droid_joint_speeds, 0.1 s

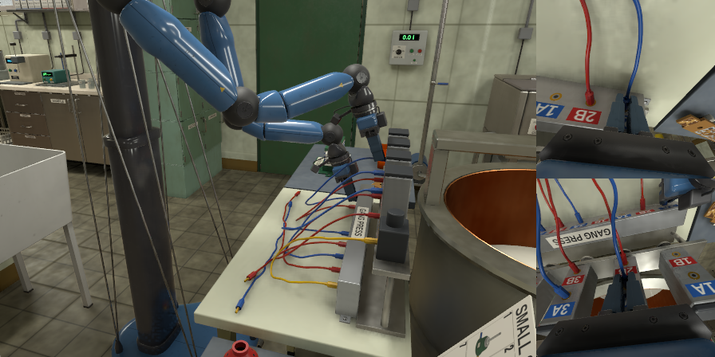R joints -35 37 70 -12 -89 33, 610 113 249, 37 1 -93, -2 100 0, 11. L joints 4 5 83 2 -67 -4, 537 244 55, 37 0 -93, -2 100 0, 11. Torso joints 801. Base. Camera 639 -951 584, -30 88 -37, 95 32 0

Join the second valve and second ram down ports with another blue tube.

[-0.06, -0.13, 0.30, -0.04, -0.16, 0.02, 0.71, 0.01, -0.15, 0.22, 0.01, -0.03, -0.01, 0.71, 0.001, 0.014, 0.002, 0.00]
